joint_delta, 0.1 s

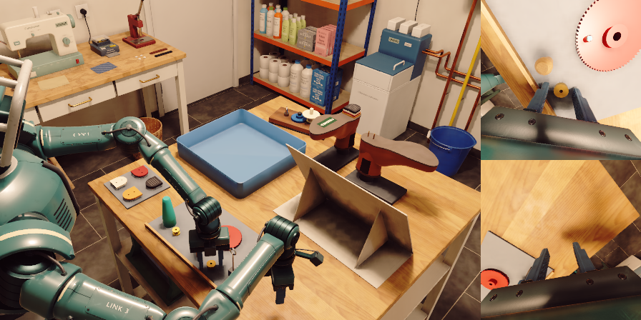R joints 68 44 -63 74 -109 96 47, 551 -321 110, 0 -1 -100, -38 -93 0, 46. L joints 91 -12 -121 62 -73 63 -41, 463 -98 28, 0 0 -100, 93 -36 0, 46. Torso joints 396. Base. Camera 178 -831 985, 37 71 -60, 88 -47 0

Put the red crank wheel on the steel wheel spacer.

L493498496496496495500500 B500500500
